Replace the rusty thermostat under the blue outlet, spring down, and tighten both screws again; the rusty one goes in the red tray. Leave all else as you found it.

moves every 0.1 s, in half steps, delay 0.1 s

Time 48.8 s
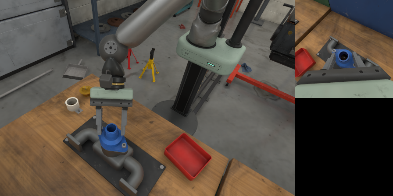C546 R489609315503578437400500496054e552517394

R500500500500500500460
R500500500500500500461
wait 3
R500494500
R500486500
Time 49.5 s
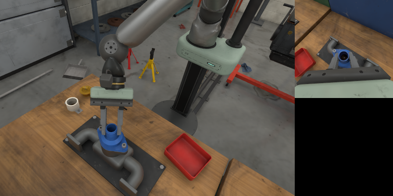C546 R489609315503578437400500496031e553517394

R500480500
R500482500
R500484500
R500484500
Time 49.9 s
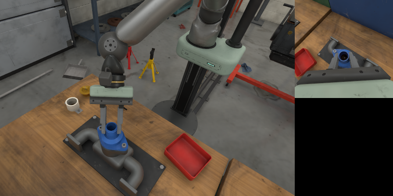C546 R489608315503578437400501496031e553516395

hold
hold
R500492500e508500497
R500500500
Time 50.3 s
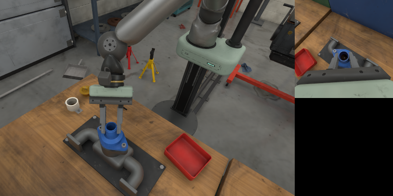C546 R489607316504578437400502496031e553517395

R500506500
R502512501499498502523
R502512501
hold
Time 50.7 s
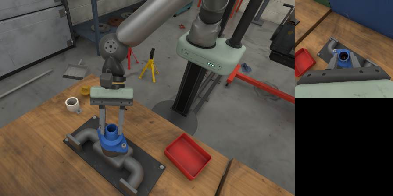C546 R489609315503577437400500495051e553517394

hold
hold
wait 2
R499486513
R499472525
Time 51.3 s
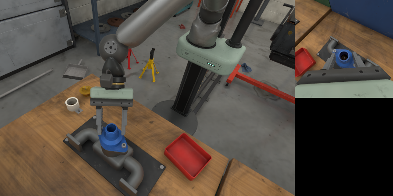C546 R489609316503578437400500495054e553518394

R498466527
R497472523504496500500
R493482519514482501500
R486494518525468503461
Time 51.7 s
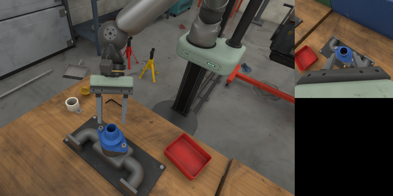C546 R488602321505579439400500492054e554513397

R476508516535452510500
R471518514544440515500
R468526511546436520500
R466528510544436526500
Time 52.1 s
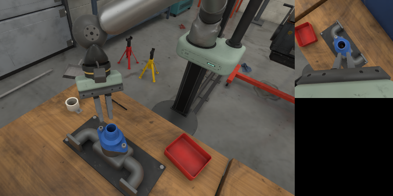C546 R483604325515594468411499455015e548523393

R470530505536440529500
R473530502526450527500
R483528500516466519500
R491526501508482512500
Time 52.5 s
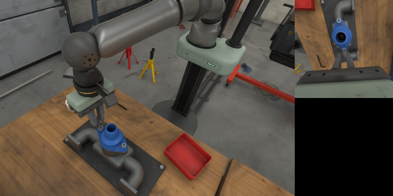C546 R477611326503600497437500422015e542541388

R496528500502492505500
R498526499
R500516500
hold
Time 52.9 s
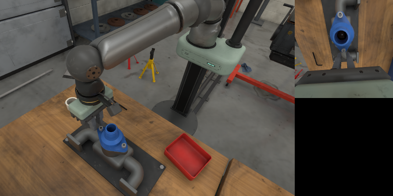C546 R476617326500600500442500419015e542544386

R501500498
hold
hold
R504500506
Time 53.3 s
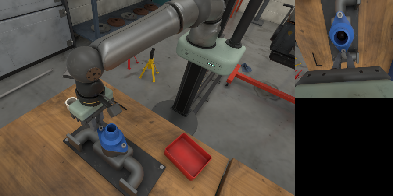C546 R476617326500600500442500419015e542545386

R510500508e519490490
R524498492e527494487
R536500475e520500487
R528500466
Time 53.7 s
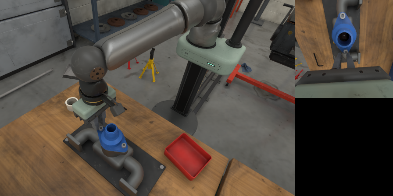C546 R477617327499600500441500419015e546543385

R517500462
R493500486
R460500521
R470500527
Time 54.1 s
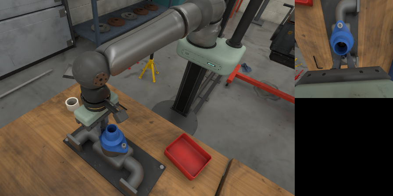C546 R479617323500600500442500419017e544547385

R498500521
R526500500
R536500480
R528500466
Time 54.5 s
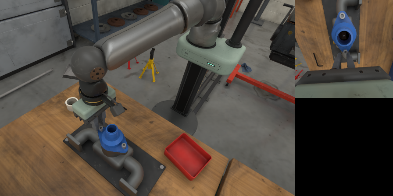C546 R477617327499600500441499419016e545543385

R517500462
R498500482
R466500516
R471500525
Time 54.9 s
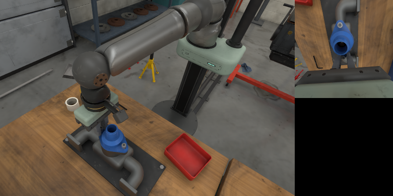C546 R479617323500600500442500419016e544547385

R496500522
R523498503
R536498480
R528498468
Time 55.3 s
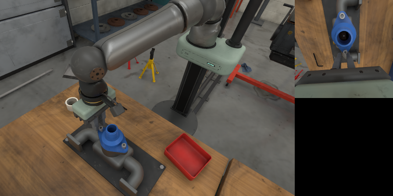C546 R477617327499600500441499419016e545543385

R517498464
R498500482
R467500513
R469500520
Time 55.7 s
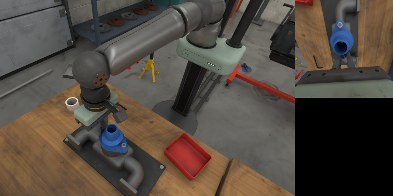C546 R479617323500600500442500419017e544547385

R486500514
R502500507
hold
hold
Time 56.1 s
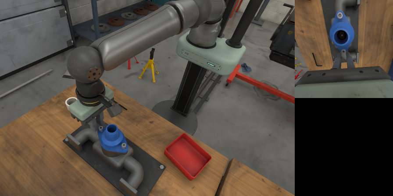C546 R476617326500600499442499419015e543545386

hold
R499486502
R500470500501502498500
R506464502496510494500
R510468502490522487539
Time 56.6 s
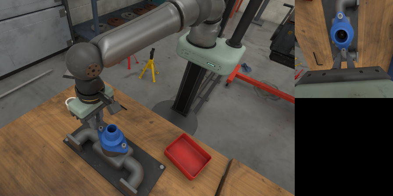C546 R476614326500600500441500419015e542544386

R520462504478540479500
R528456507469556470500e523420524
R535450505460564471500
R534456501456566474500
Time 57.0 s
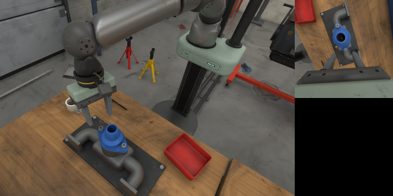C546 R480605327513598482420499440054e544532390

R534466496454564480500
R529478492458558488500
R520496487471542493500
R510512485483524495500
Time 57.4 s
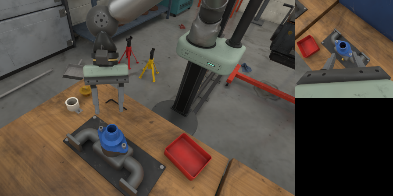C546 R487598326508583444401499484054e554511399

R502512490492512499500
R499504497
hold
hold
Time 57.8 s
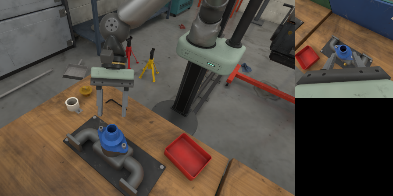C546 R488599324502578437400500496054e555509400

R503512488500498500500e501514487
R503526475e497526480
R504536469e494530478
R503534471e494530478
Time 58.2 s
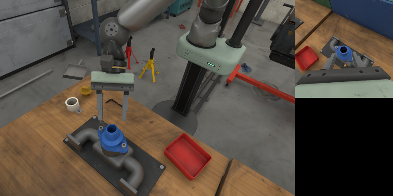C546 R489602321503578437400500495054e555512398

R501530475498500499500
R502524479
R500514489
hold
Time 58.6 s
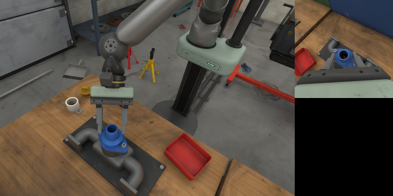C546 R489609315503577437400500495054e553517394

hold
R499500502500500500460
R500500500500500500460
R500500500500500500461
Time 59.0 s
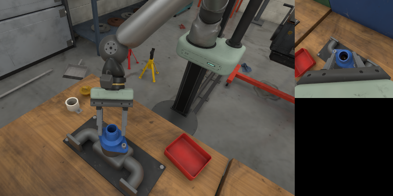C546 R489609315503577437400500495039e553518394

hold
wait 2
R500492500
R500486500
R500482500
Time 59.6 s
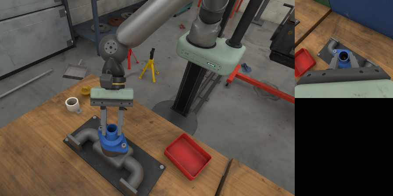C546 R489608315503577437400500495031e553518394

R500484500
R500488500
hold
hold
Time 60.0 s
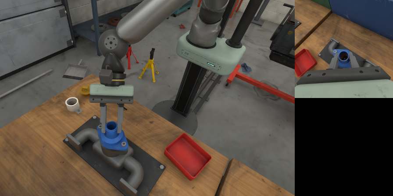C546 R489606315503577437400500495031e554516395

hold
R500484500
R502470505
R515466521
R530478540
